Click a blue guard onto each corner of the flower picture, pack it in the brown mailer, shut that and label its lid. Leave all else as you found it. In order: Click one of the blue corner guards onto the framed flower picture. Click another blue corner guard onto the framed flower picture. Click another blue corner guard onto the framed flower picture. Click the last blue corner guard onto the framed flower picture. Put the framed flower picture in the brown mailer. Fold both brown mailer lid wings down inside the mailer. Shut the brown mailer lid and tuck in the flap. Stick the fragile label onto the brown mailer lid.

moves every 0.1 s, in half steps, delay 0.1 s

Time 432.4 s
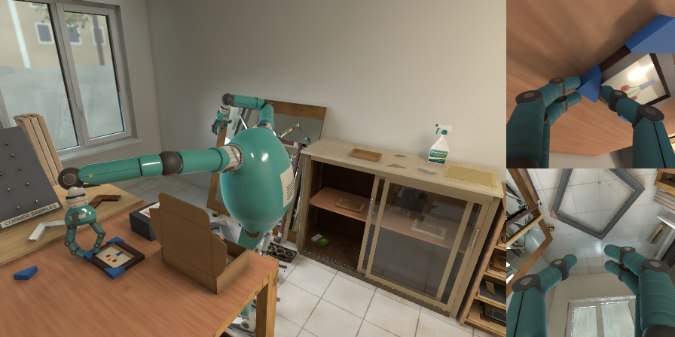C523 R442627718470593521437497422035t500473646i512526647m488526647e523590743 L371650437518594472597488522026t500522646i512478646m488479647e425596491

Lm500496500
Lt500502500
hold
hold
L501484502
L503470500501500502500
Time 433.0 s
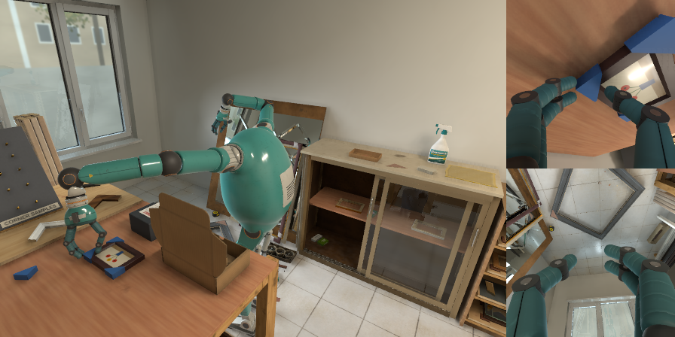C523 R442627718470593521437497422035t500473646i512526647m488526647e523590743 L371650437518594472597488522036t500527646i512474646m488474647e425596491

L510474500508500507500
L518488501517498512500
L524498501524498514500
L525504503528498516500
L525506503528496516500
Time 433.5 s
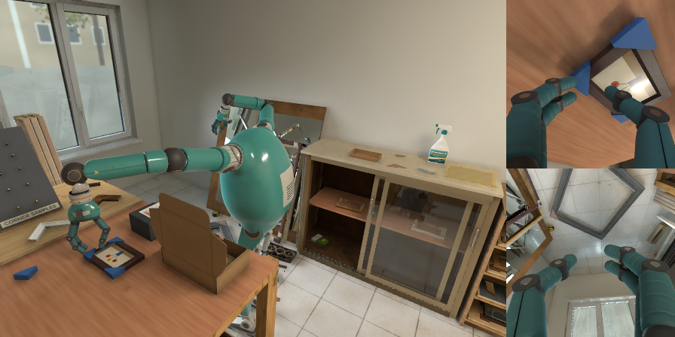C523 R442627718470593521437497422035t500473646i512526647m488526647e523590743 L375646438509598485597494522036t500527646i512474646m488474647e430592490

L524504501525496516500
L514502502516498510500
L506500501507500505500
hold
hold
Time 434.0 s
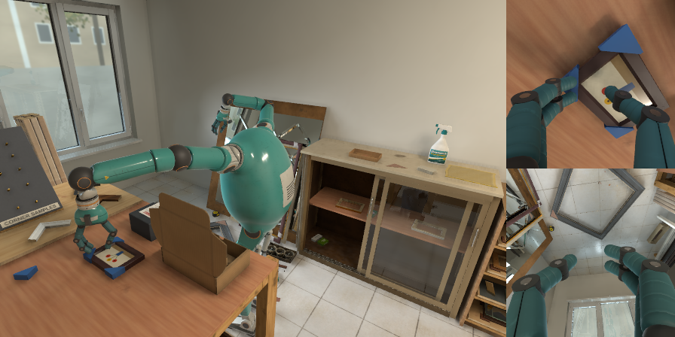C523 R442627718470593521437497422035t500473646i512526647m488526647e523590743 L378646439500600500597500523036t500527646i512474646m488474647e435590488

L500502500
L500506500
L503508500
L503510500
L503510500
L501510502
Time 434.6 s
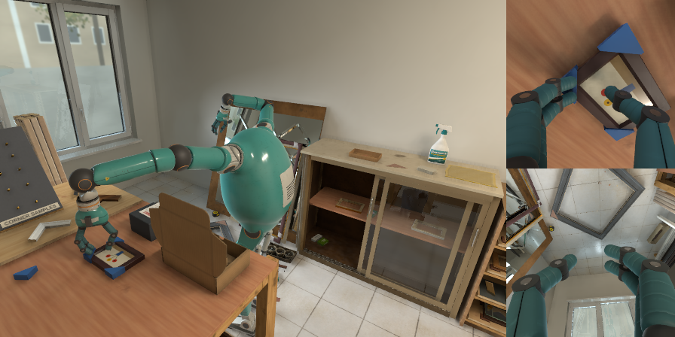C523 R442627718470593521437497422035t500473646i512526647m488526647e523590743 L379648439500600500597500523036t500527646i512474646m488474647e435589488

L503514500
L503518500
L504522502i500500501
L504524502
L504528502
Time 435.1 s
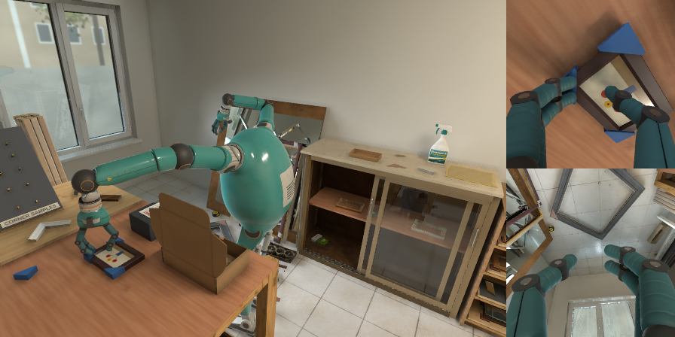C523 R442627719470593521437497422035t500473646i512526647m488526647e523590743 L379649439498600499597502523036t500527646i512474646m488474646e437588488

L504532502
L506534501i500499502
L506538501m500500502
L507544502
R498498494 L498504494500500500500
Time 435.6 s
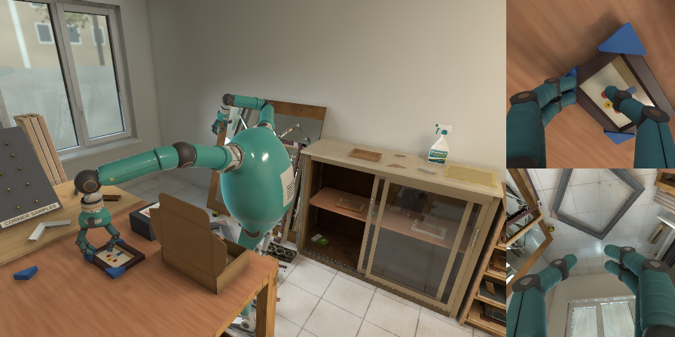C523 R443627719470593520437497422035t500473646i512526647m488526647e523590743 L379649439495600498597505523036t500527646i512474645m488474645e439587487

hold
hold
hold
hold
L500508500
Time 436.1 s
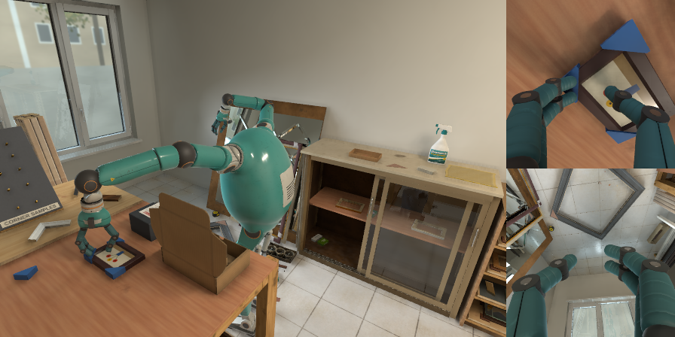C523 R442627719470593521437497422035t500473646i512526647m488526647e523590743 L379649438494600498597506523036t500527646i512474647m488474647e439586487

Lm500501500
L493508501
L484508500i500500499
L477508500i500499500
L472508499
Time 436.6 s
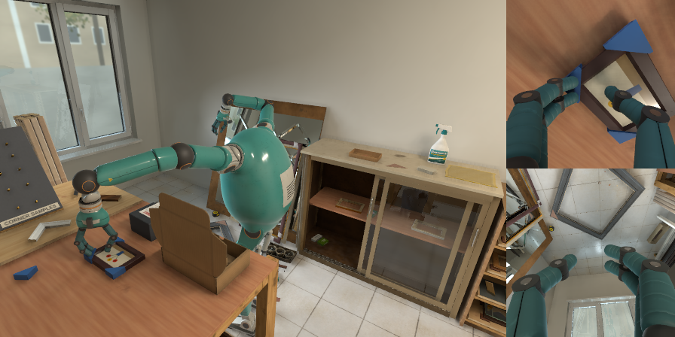C523 R443627718470593521437497422035t500473646i512526647m488526647e523590743 L377649438495600498597505524033t500527646i512476646m488477646e437588488

L478506502i500497501m500495501
Li500496501m500494501
Li500495501m500493501
Lm500493501
L496506501i500494502m500493502
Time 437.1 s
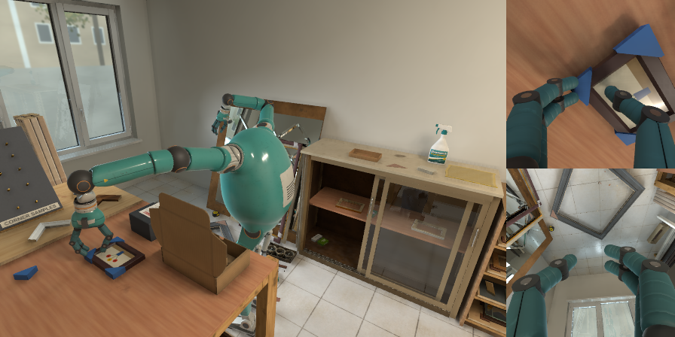C523 R443627718470593521437497422035t500473646i512526647m488526647e523590743 L375649438495600498597505524035t500527646i512475646m488476646e433591488

L490504500i500497501
L483502501i500501500m500492502
L483504501
L487508500m500498500
L489508499m500503500
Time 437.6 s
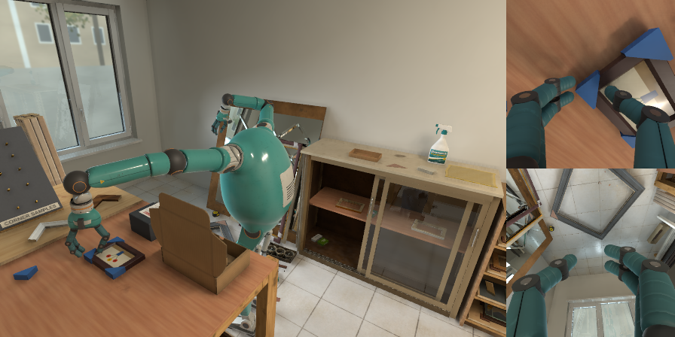C523 R442627718470593521437497422035t500473646i512526647m488526647e523590743 L372650438496600499597505523039t500527646i512473647m488470647e430594489

L485506497
L478504494
L475506497
L483504501e448536531
L490504503t500498500e474516515
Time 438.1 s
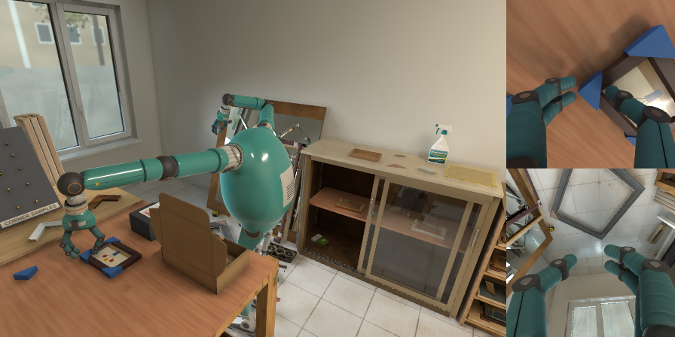C523 R442627718470593521437497422035t500473646i512526647m488526647e523590743 L368650437496600499597504524038t500528646i512473647m488473647e420602493

hold
hold
hold
hold
hold
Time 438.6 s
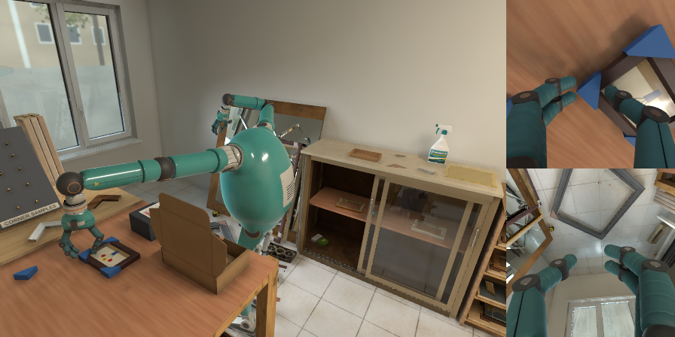C523 R442627718470593521437497422035t500473646i512526647m488526647e523590743 L367651438496600499597504524037t500527646i512473647m488473647e417604495

hold
hold
hold
hold
hold
hold
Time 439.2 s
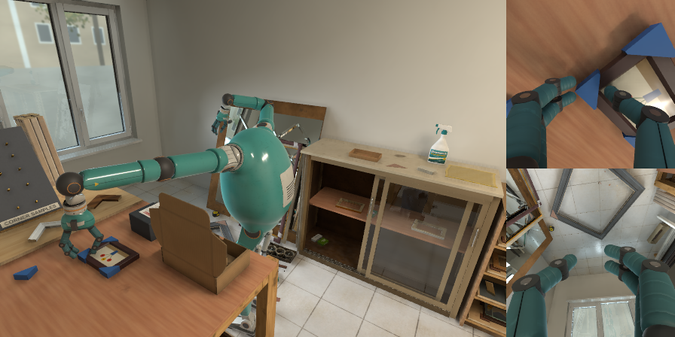C523 R442627718470593521437497422035t500473646i512526647m488526647e523590743 L367651438496600499597504523036t500526645i512473647m488473647e417604495

L506484501e519482488
L508466504t500504500i500497500m500497500
L501462507497498502500t500513500i500489500m500489500
L481472515495498504500t500521500i500480500m500481499
L450464527489492511500t500526500i500474500m500475499
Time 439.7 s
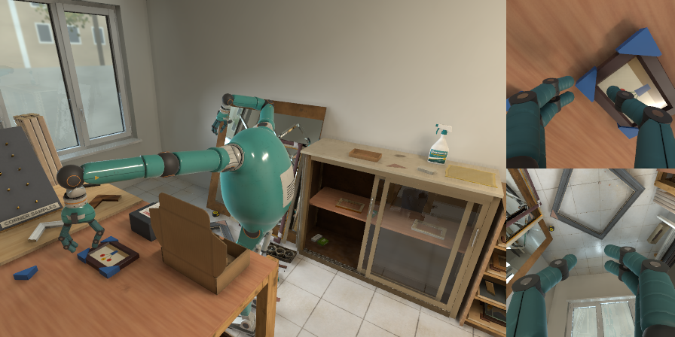C523 R443627718470593521437497422035t500473646i512526647m488526647e523589743 L367645439495600497597505524048t500533646i512468647m488468647e422598492

L423454538482486519500t500523499i500477499m500477499
L417454540475480527500t500515499i500485499
L420464537470476533500t500507500
L429480520468474543500
L440498499465472550500
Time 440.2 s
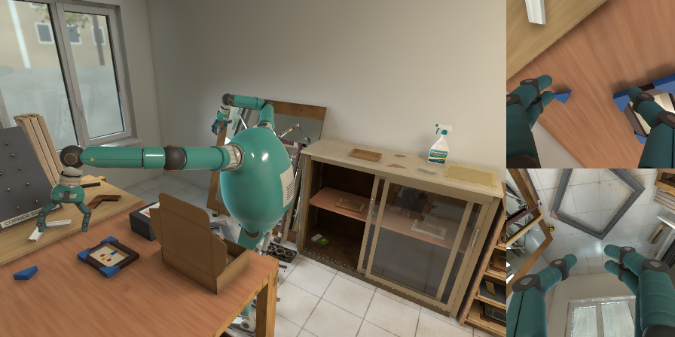C523 R442627718470593521437497422035t500473646i512526647m488526647e523589743 L347634447475593474587533535099t500559645i512443647m488443646e429591490

L457512465466472554500
L469520435469474558500
L479514412472478555500
L484504398477482551500
L485490390480486546500
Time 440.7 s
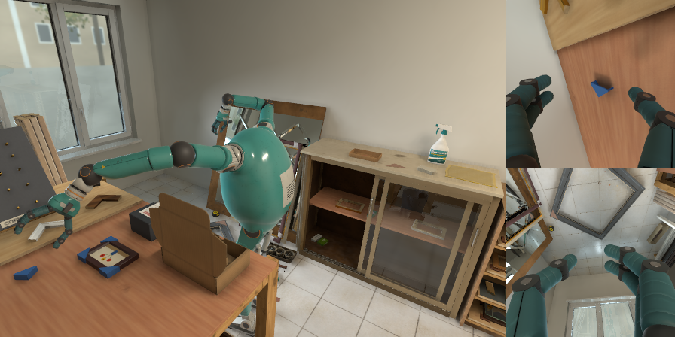C523 R442627718470593521437497422035t500473646i512526647m488526647e523589743 L336635430444557441546582535100t500559646i512442646m488442646e438587487

L486482391482488539500
L490484426489492524500
L497492467
L501496489498498504500
hold
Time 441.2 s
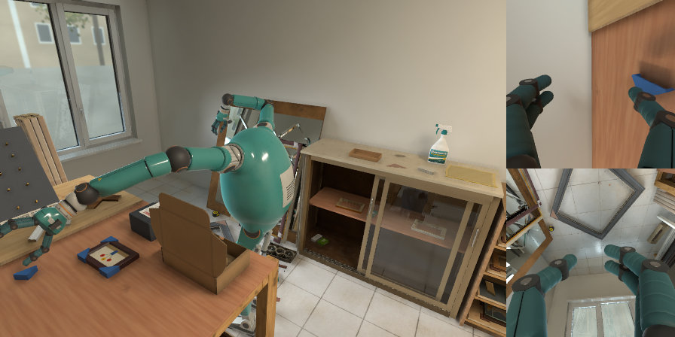C523 R442627718470593521437497422035t500473646i512526647m488526647e523589743 L334631414437541434528591530100t500559646i512442646m488442646e434591488

hold
hold
hold
L494508492
L489512486
L490518487
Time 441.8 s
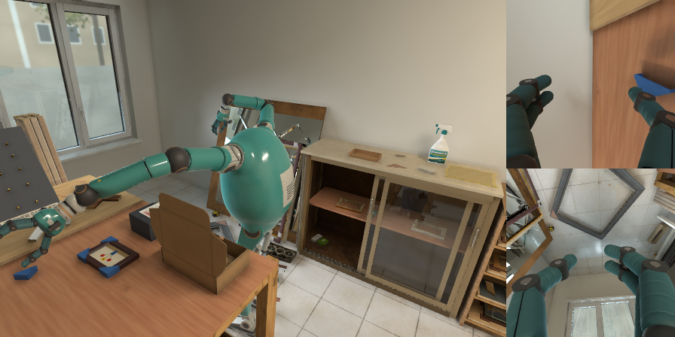C523 R442627718470593521437497422035t500473646i512526647m488526647e523589743 L333632413437540433527591530100t500559646i512442646m488442646e433592488

L495516494
L499510498
hold
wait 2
L500502500
L500506500
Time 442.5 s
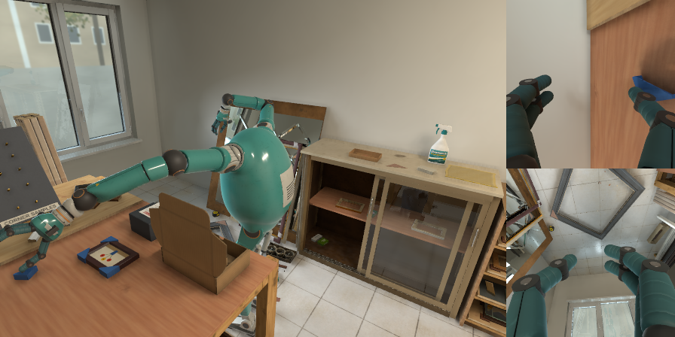C523 R442627718470593521437497422035t500473646i512526647m488526647e523589743 L332635412437540433527591530100t500559646i512442646m488442646e430594488

L500510500
L500510500
L500510500
L500512500
L500500500t500502499
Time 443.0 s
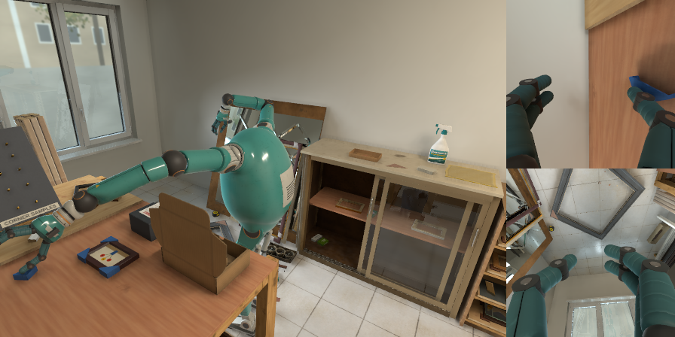C523 R442627718470593521437497422035t500473646i512526647m488526647e523589743 L332637412437540433527592530098t500557646i512442646m488442646e430595488

Lt500504499
Lt500504499
hold
hold
Lt500503500
L501502502
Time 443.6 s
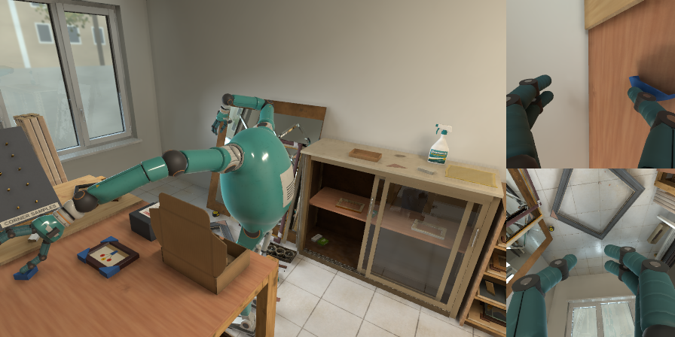C523 R442627718470593521437497422035t500473646i512526647m488526647e523589743 L332636412437540433527591530099t500558645i512442646m488442646e430595488

L507508512500500497500
L514514522502502496500
L518516529t500505499
L519516534503502498500t500508498
L518512539505502496500t500510498
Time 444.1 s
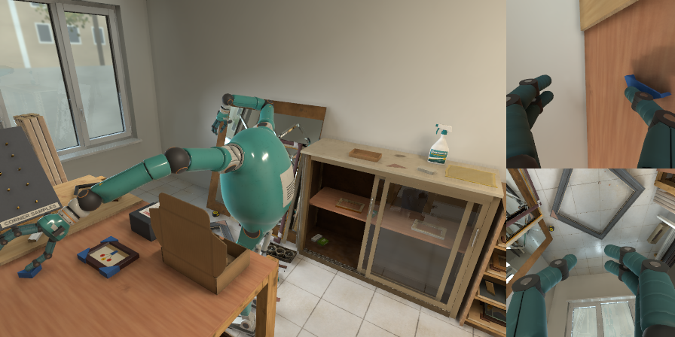C523 R442627719470593521437497422035t500473646i512526647m488526647e523589743 L335638416438542434529591530094t500553646i512442646m488442646e434591488

L521512542505504496500t500513498
L523512548505504496500t500514498
L525512551503504495500t500516498
L525514554503504495500t500517497
L525514554505504496500t500519497
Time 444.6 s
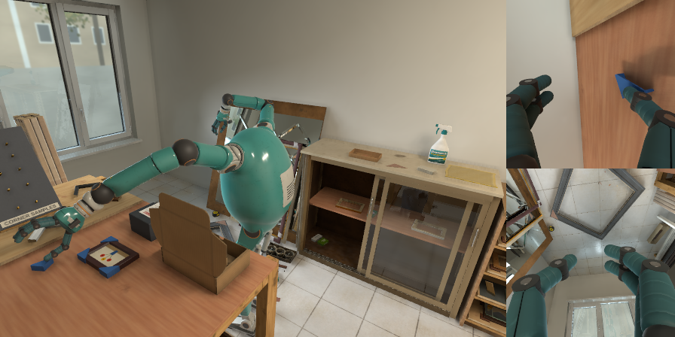C523 R443627719470593521437497422035t500473646i512526647m488526647e523589743 L341638427437545437532589532093t500552646i512442646m488442646e442584487

L526514556506504495500t500520497
L527514557506504495500t500521496
L527514557505504493500t500522496
L526514556505504493500t500523495
L523502548503502498500t500504499
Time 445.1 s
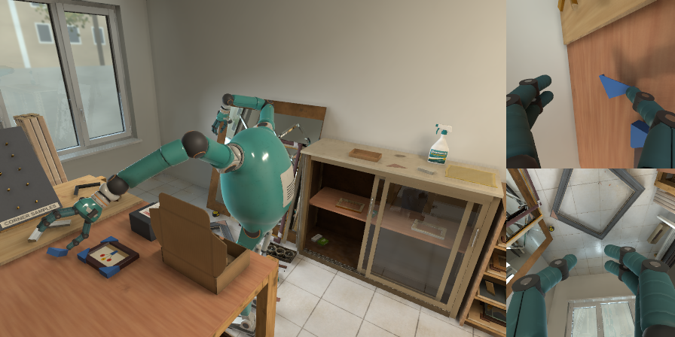C523 R442627719470593521437497422035t500473646i512526647m488526647e523589743 L349640444437551441538586534108t500567644i512442646m488442646e451576489

L525502551505502496500t500497501
L525504549505504496500t500495501
L522506544503504498500t500494501
L521508540503502498500t500494501
L518510536503502498500t500495501
